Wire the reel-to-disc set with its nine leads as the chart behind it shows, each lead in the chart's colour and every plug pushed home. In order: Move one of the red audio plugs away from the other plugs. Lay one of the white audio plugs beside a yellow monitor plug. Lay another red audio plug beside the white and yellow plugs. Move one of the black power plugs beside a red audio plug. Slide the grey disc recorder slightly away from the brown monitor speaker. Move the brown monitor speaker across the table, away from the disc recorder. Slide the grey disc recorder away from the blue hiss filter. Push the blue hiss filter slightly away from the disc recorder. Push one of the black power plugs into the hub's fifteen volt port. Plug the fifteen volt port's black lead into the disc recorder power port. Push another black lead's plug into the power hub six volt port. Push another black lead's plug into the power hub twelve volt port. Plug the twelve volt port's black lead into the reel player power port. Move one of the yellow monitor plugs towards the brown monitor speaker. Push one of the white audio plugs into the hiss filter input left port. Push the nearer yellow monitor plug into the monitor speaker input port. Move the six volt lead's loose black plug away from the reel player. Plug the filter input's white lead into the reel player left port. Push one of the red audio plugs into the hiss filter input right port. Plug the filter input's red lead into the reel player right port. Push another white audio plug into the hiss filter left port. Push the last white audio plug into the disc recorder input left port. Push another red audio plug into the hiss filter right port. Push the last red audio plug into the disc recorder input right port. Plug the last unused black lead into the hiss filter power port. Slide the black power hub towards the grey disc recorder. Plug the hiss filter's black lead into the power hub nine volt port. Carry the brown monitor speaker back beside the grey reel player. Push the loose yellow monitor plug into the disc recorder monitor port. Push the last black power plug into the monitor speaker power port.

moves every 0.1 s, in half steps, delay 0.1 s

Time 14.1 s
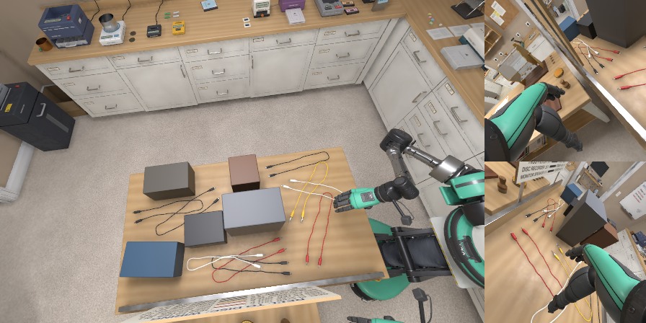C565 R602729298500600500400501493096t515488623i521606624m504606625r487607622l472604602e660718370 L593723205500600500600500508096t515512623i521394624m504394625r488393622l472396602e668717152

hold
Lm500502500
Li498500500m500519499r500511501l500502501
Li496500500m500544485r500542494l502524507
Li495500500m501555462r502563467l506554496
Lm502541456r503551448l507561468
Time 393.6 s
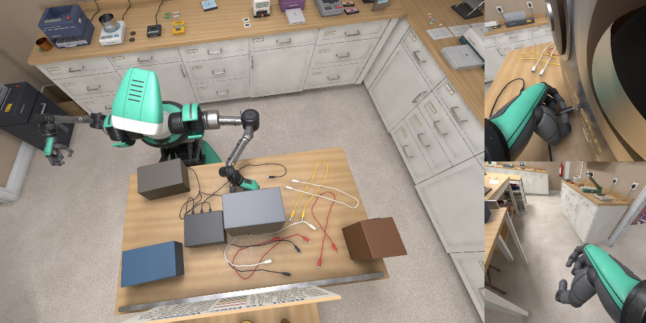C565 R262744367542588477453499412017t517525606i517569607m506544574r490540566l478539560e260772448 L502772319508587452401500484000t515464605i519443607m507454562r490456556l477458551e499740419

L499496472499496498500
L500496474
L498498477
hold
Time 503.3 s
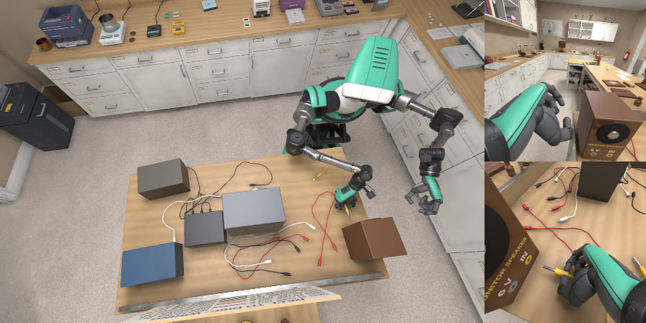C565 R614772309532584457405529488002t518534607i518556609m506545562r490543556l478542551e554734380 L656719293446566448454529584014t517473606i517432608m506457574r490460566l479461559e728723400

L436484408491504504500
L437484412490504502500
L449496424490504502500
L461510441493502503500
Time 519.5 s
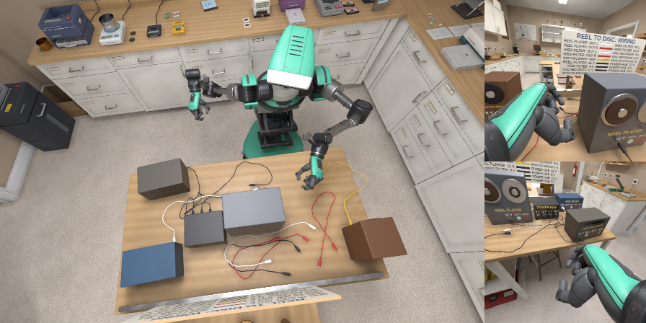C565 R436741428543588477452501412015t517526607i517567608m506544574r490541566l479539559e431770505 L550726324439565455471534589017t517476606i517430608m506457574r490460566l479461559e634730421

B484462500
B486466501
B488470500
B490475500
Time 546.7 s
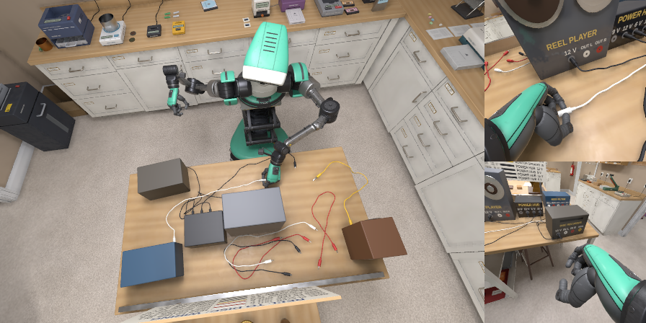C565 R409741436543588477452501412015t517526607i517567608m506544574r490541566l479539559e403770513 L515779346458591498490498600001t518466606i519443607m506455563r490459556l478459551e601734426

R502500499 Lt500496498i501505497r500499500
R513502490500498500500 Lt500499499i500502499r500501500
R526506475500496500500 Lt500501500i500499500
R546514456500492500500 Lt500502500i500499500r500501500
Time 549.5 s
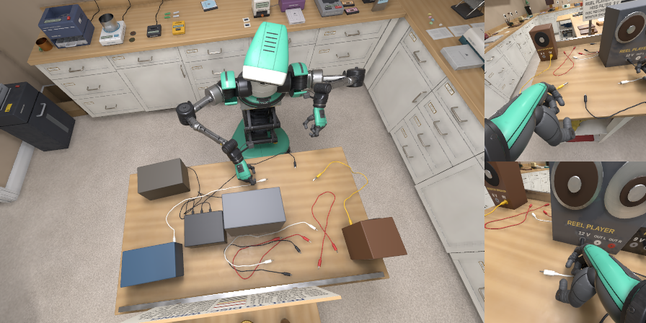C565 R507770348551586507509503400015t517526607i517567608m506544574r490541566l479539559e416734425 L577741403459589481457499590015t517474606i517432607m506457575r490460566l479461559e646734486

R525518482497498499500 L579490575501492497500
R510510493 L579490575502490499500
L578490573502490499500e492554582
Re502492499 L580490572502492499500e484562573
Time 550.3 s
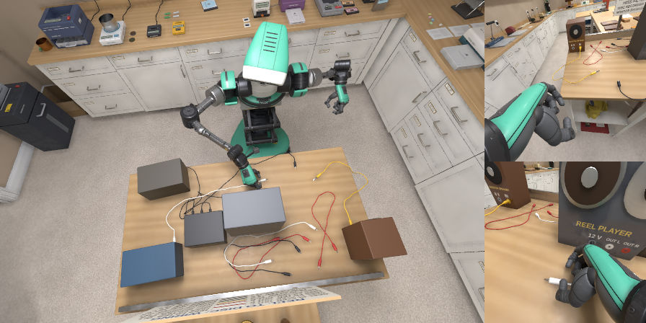C565 R511773346551586506510502400015t517526607i517567608m506544574r490541566l479539559e419734423 L608738432462590476446500584015t517474606i517432607m506457575r490460566l479461559e642754516

L578494573502490499500e464530566
L575502576500488500500e453530573
L569512579499488503500e446534567
L568518580497488503500e445546555
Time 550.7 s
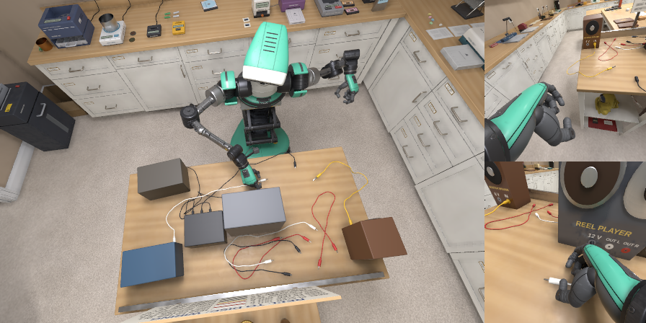C565 R511773346551586506510502400015t517526607i517567608m506544574r490541566l479539559e419734423 L624738448464589473440500580015t517474606i517432607m506457575r490460566l479461559e634761531

L561520574497488503500e451546539
L545522559497490503500
L529514537499494503500
L515506520500496500500
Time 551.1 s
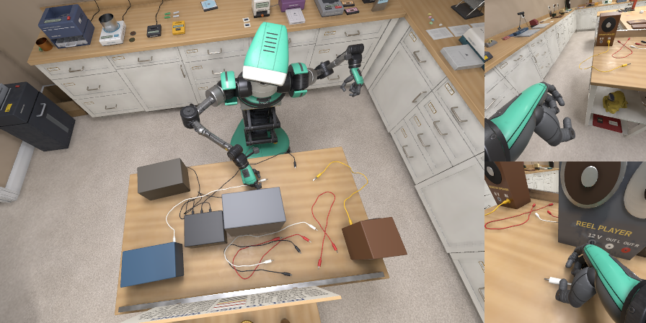C565 R511773346551586506509502400015t517526607i517567608m506544574r490541566l479539559e419734423 L635742462464587468434500575015t517474606i517432607m506457575r490460566l479461559e623771540

hold
hold
hold
hold
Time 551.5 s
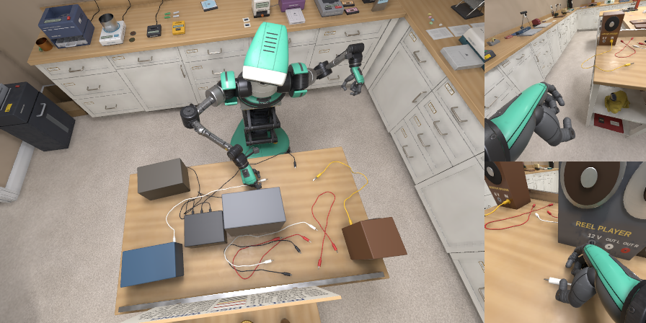C565 R511773346551586506509502400015t517526607i517567608m506544574r490541566l479539559e419734423 L636742464464587467433500574015t517474606i517432607m506457575r490460566l479461559e622772541

hold
R502504504500494500500
R502510505500490500500
R505520507500484500500
R508526509500480500500
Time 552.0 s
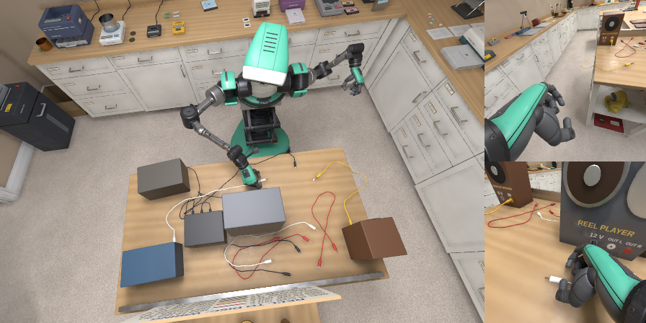C565 R511774347551586509514502401015t517526607i517567608m506544574r490541566l479539559e419736423 L636742464464588468433500574015t517474606i517432607m506457575r490460566l479461559e622772541

R508528509500484500500
R508526508500492500500
R505520502
R503514501
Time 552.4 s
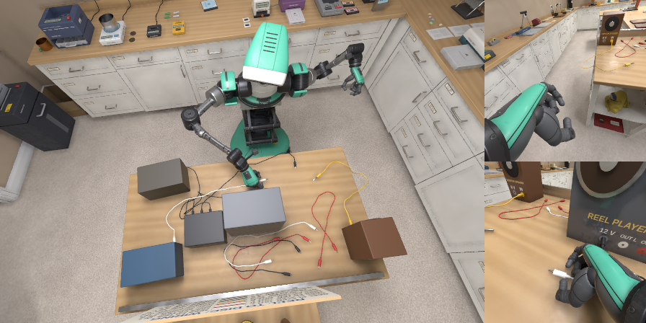C565 R513779348550586514523502403015t517526607i517567608m506544574r490541566l479539559e419738422 L636742463464588468433500574015t517474606i517432607m506457575r490460566l479461559e622772541

hold
hold
R500500500t501505500i501495500
R500498500
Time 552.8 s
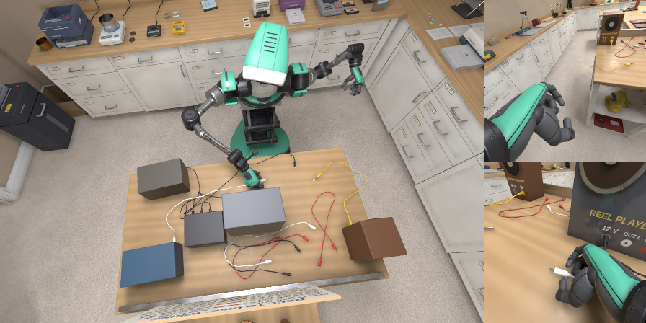C565 R513781348550586514524502403014t517526606i517567608m506544574r490541566l479539559e419739422 L636742464464588468433500574015t517474606i517432607m506457575r490460566l479461559e622772541

Ri500495500
Rt500502500i500495500
Ri500495500 L501498502
Rt500502500i501495500
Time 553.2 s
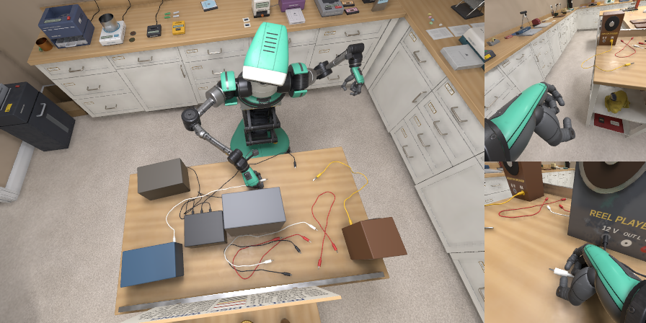C565 R513781348550586514524502403006t518531607i518560608m506544574r490541566l479539559e419739422 L636742463464588468433500574015t517474606i517432607m506457575r490460566l479461559e622772541

Rt500503500i501495500
R500498500t500504500i501495500
R501492502t501504498i501495497r500500499
R501484502t502514492i503487491m500500497r500500497l500500498
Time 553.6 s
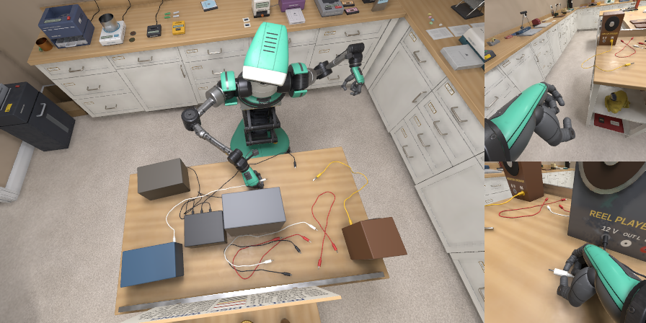C565 R513780348550586514523502403002t517533607i519556609m506544574r490541566l479539559e419739422 L636742464464588468433500574015t517474606i517432607m506457575r490460566l479461559e622772541

R497474499500504500500t503522485i504480483
R493468499503510501500t503524484i505479483m500500497r500500497l501500497
R488472497504520500500t503525483i506477482m500500497r500500497
R485478496504528500500t502521486i505479485m500500497l501501498e498478505
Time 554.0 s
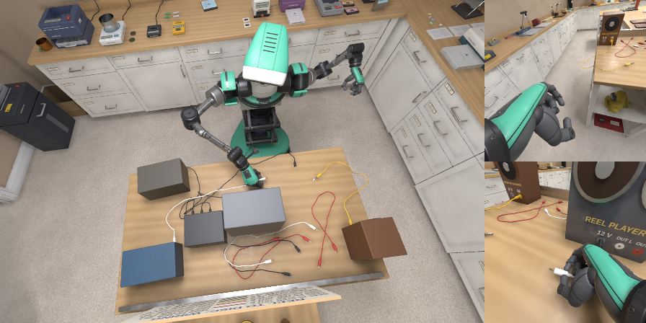C565 R512775348550586512519503402001t518534606i519556608m506544571r490541563l479539557e419737422 L636742464464588468433500574015t517474606i517432607m506457575r490460566l479461559e622772541

R482484495507534501500t502517490i504483489m500500497r500500497l501501498e500476504
R482482495507534501500t501512493i503486491m500500497l500500498e500478504
R482486495506534499500i503487492m500500497r500500497l500500498e503484501
R482486493506536499500m500500497l500500498e504484500
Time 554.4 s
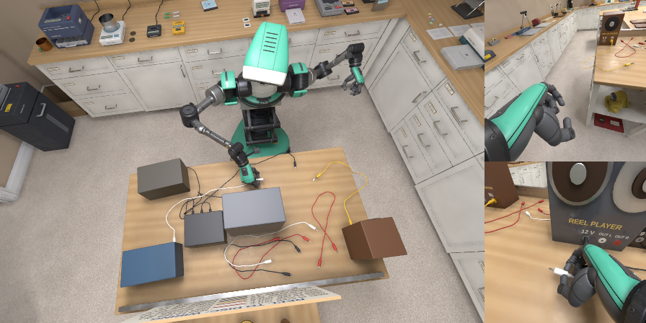C565 R508771346552585502492508401000t518535606i518556609m507544566r491541559l479540554e419732424 L636742464464588468433500574015t517474606i517432607m506457575r490460566l479461559e622772541

R482486493506536499500m500500497r499501497l500501498e506482499
R482486495506536499500t501513493i503486491l500501498
R481486495508536499500m500501498
R482486495507536497500r500501499l500501499
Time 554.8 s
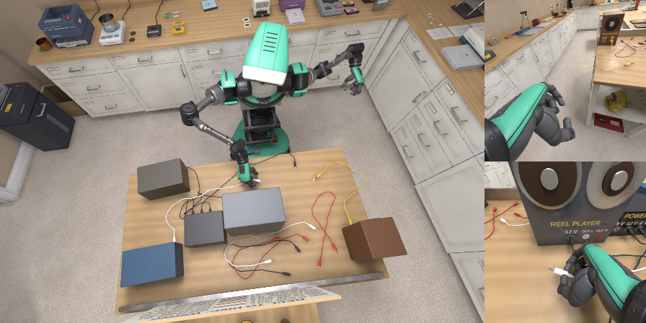C565 R505769345552585494469512406000t518535607i518556609m507544564r490541557l479541552e419729424 L636742464464588468433500574015t517474606i517432607m506457575r490460566l479461559e622772541

R483490492505534498500
R483496490505534498500
R482502488505536498500
R484504488505536498500
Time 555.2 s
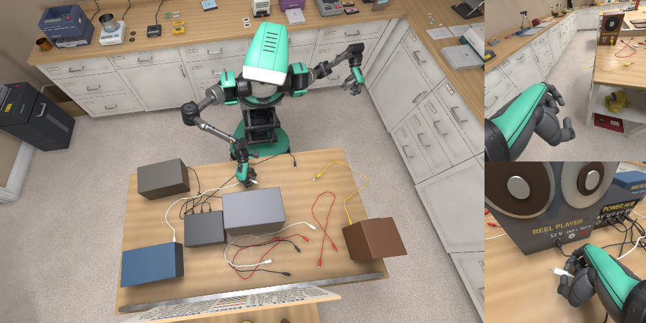C565 R501767342551584484447517417001t518534607i519556609m507545563r490542556l478542551e421727423 L636742464464588468433500574015t517474606i517432607m506457575r490460566l479461559e622772541

R484506488505536498500e519490489
R483506486505536498500e519492489
R484506488503536497500e521492489
R484506488503536497500
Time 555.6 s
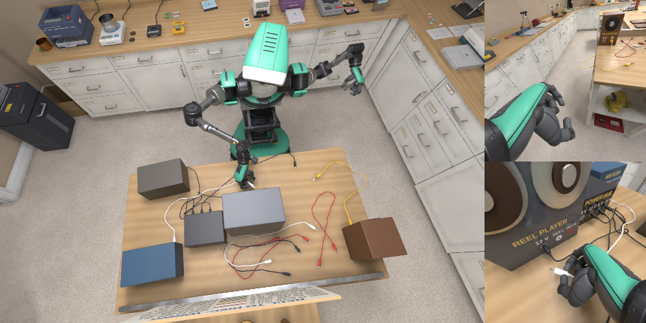C565 R497769339547584474427521435001t518534607i519556609m507545563r490542556l478542551e425726421 L636742464464588468433500574015t517474606i517432607m506457575r490460566l479461559e622772541

R484504488503534497500
R484508488505534496500
R483506486505536496500
R483506486503536497500
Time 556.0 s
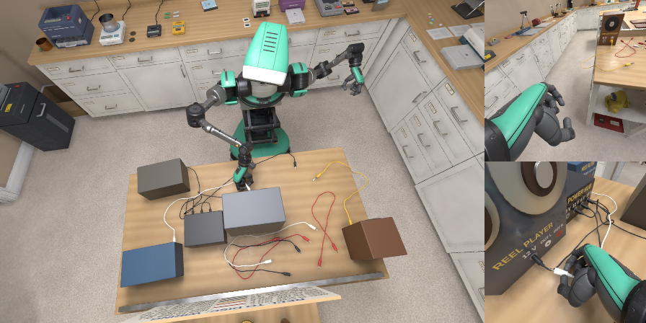C565 R494770336542584465414525456001t518534607i519556609m507545563r490542556l478542551e429726418 L636742464464588468433500574015t517474606i517432607m506457575r490460566l479461559e622771541

R484506488503536497500
R485506487502536495500e526496489
R488506481502530495500
R491506475501522497500
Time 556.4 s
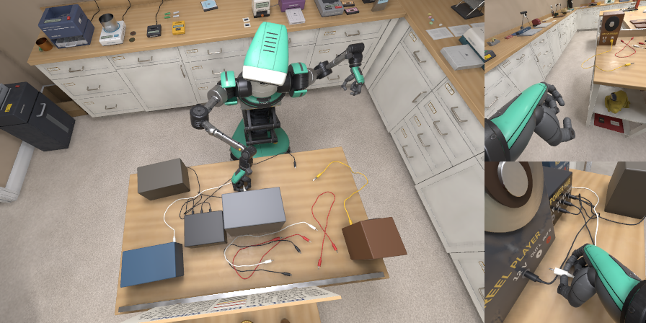C565 R490771332535583456406528480001t518535607i519556609m507545563r490542556l478542551e434726416 L636742464464588468433500574015t517474606i517432607m506457575r490460566l479461559e622772541

R496506476502514499500
R500504480500506500500
R500500489
hold
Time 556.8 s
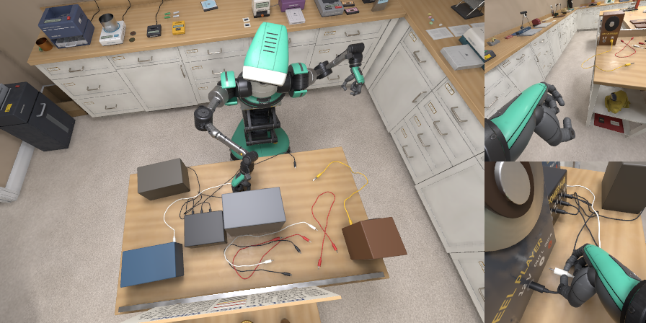C565 R489772327531583454405529488001t518535607i519556609m507545563r490542556l478542551e439726413 L636742464464588468433500574015t517474606i517432607m506457575r490460566l479461559e622772541

hold
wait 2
R499500498
R498500495500502500500
R496500491
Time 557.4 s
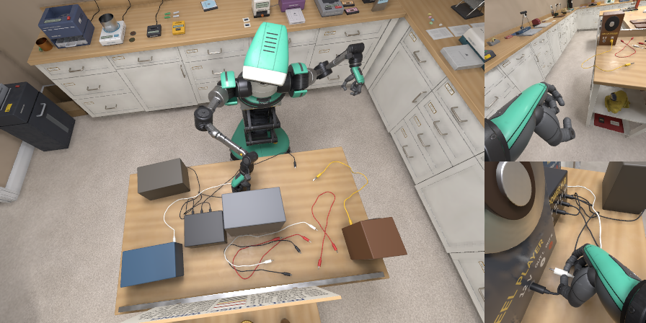C565 R489772327531583454405529488001t518535607i519556609m507545563r490542556l478542551e439726413 L636742464464588468433500574015t517474606i517432607m506457575r490460566l479461559e622772541

R495498489502502499500
R497498488
R498498490503502501500
R496498491
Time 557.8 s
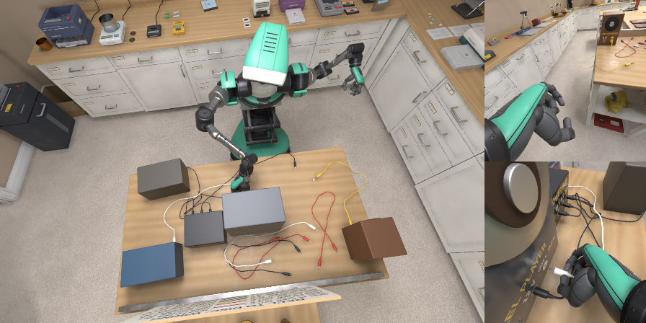C565 R488772325531583454405529489001t518535607i519556609m507545563r490542556l478542551e441727413 L636742464464588468433500574015t517474606i517432607m506457575r490460566l479461559e622772541

R495498489500502500500
R498500490
R500500491
R501498493
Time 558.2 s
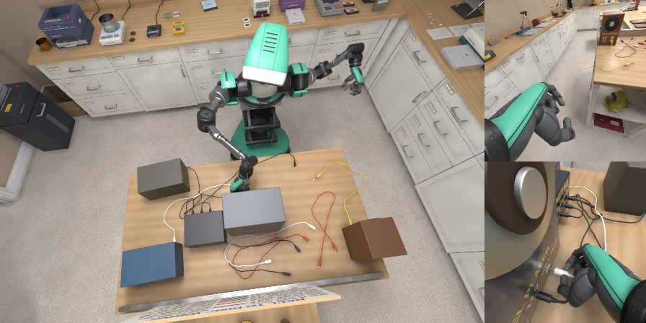C565 R487772323530584454405529490001t518535607i519556609m507545563r490542556l478542551e443727412 L636742464464588468433500574015t517474606i517432607m506457575r490460566l479461559e622772541

R501498493
R500498491
R500498489500500500500
R500498491t501515491i503483488r500501500
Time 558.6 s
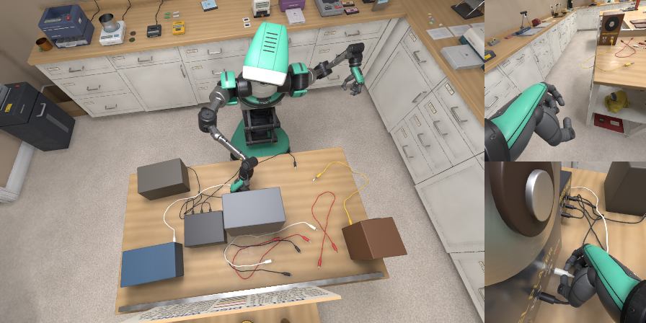C565 R488772321530584454405529491001t517535606i519556609m507545563r490542556l478542551e445728411 L636742464464588467433500574015t517474606i517432607m506457575r490460566l479461559e622772541

Rt502517490i504481486
R500502500t503521487i505479483
R501500502
hold
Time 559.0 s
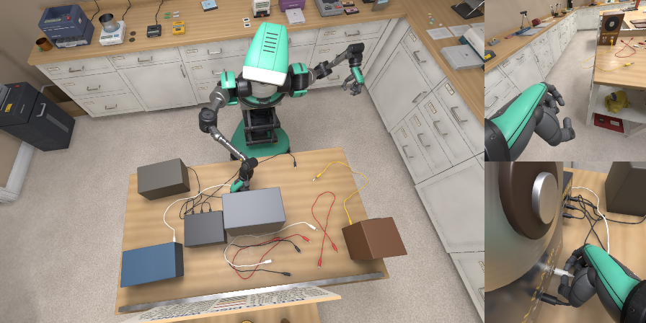C565 R488772320530584454405529490001t517535606i519556609m507545563r490543556l478542551e445728411 L636742464464588468433500574015t517474606i517432607m506457575r490460566l479461559e622772541

hold
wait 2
Rt502518490i504481486r500501499
R500498500500502500500t501514492i503485489m500501499l500500499
R502498495500504500500t501511494i503487491
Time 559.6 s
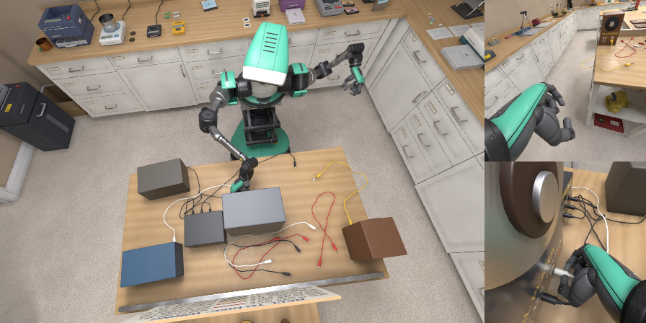C565 R488772321530584454405529490001t517535606i519556609m507545563r490543556l478542551e445728411 L636742464464588468433500574015t517474606i517432607m506457575r490460566l479461559e622772541

R503498492500506500500
R503500488500506500500t502513493i503485490m500500501
R503502486500506500500t503516491i504483488l500500501
R504502483500504500500t504519489i505481485
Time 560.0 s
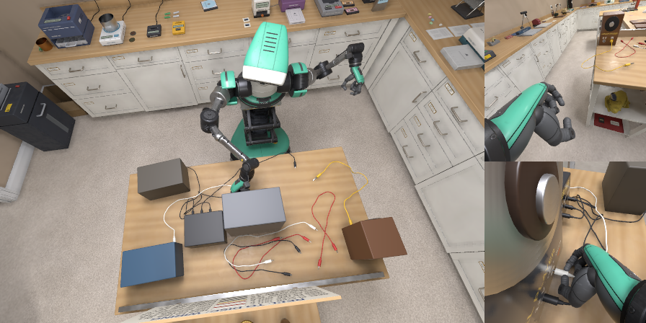C565 R488772320528584454405529494002t516534606i518556608m507546562r490544555l478542550e447728411 L636742464464588467433500574015t517474606i517432607m506457575r490460566l479461559e622772541

R503500481500504500500t504521488i505479484
R504500479500504500500t505523486i506477481
R505502481500504500500t505524485i506476480
Rt506524484i506476481
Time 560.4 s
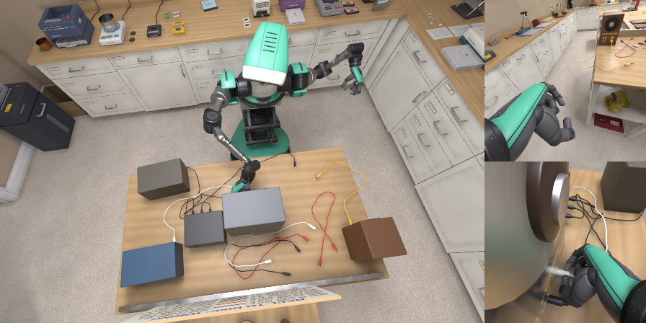C565 R488772318527584453404529498001t515535606i518556608m507546563r490544555l478542551e452729410 L636742464464588467433500574015t517474606i517432607m506457575r490460566l479461559e622772541

hold
hold
R498502496500494500500t503514493i503485491 L505504482500504500500
R498500505500490500500t500501499i500498499 L509506470500508500500
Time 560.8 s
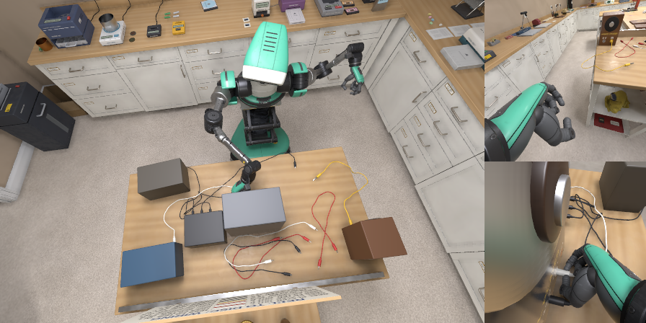C565 R488772318526584453404529498001t514535605i518557608m507546563r490544555l478542551e452729410 L636742464464587467433500574015t517474606i517432607m506457575r490460566l479461559e622772541

R498500505t500499500i500501500 L508508464501510502500
R500500504t499498500 L506508469499510503500
R500494509t499497500i500502500 L504506483
R500488515t499497500 L502502495
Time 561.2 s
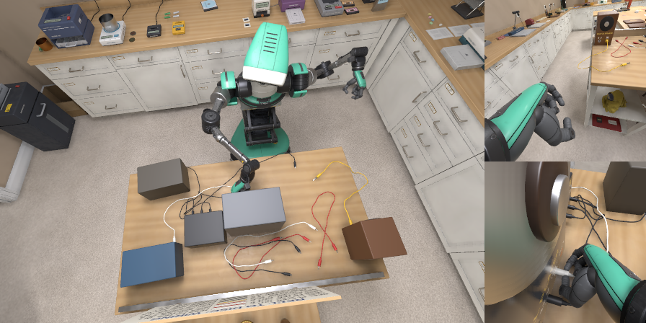C565 R488772318528584454404529494003t515534606i518558609m507546563r490544555l478542551e448728410 L638744458461587470438499579015t517474606i517432607m506457575r490460566l479461559e624770539

R497476528t501492500i499510499m500499504r500499502l500499501
R492468541498496501500i499510498m500498507r500497504l501498505
R477468556499490503500t502497500i499507499m500498507r500498504l501499503e439478525
R462472567500486504500t502500500i500501500m500499507r500498507l501499505e420480537
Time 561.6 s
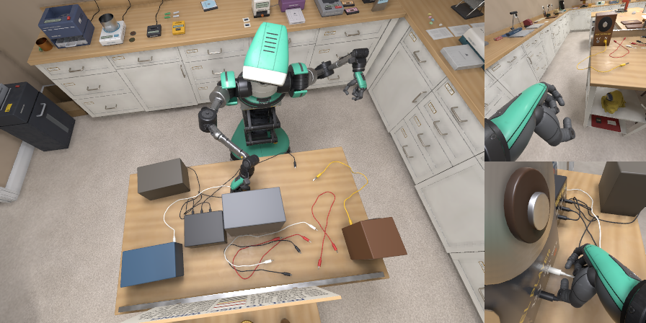C565 R488768324529584454404529493014t515526606i518566608m507544566r490542557l478541552e443726412 L638744457461587470439500579015t517474606i517432607m506457575r490460566l479461559e624770539

R447476578500482504500l501499504e405486548
R438478584501478506500e400494561
R436478587501476506500m500500501r500500502l500499502
R436480589501478506500m500500501r500500502l500500502
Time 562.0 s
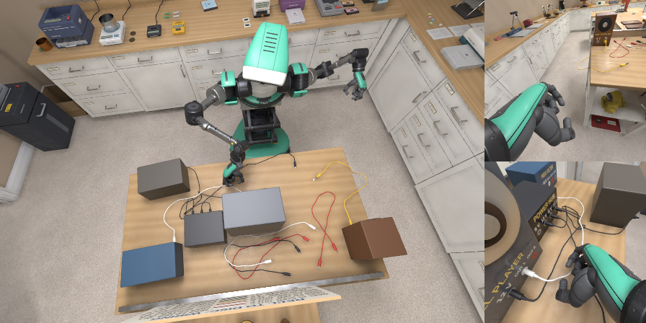C565 R476762342532585457405525479014t517526606i518568608m507543573r490540564l479539558e419724426 L638744457461587470439500579015t517474606i517432607m506457575r490460566l479461559e624770539

R436480587499478507500 L500498500
R436480587499476507500
R436480587499476507500
R434480588499476507500
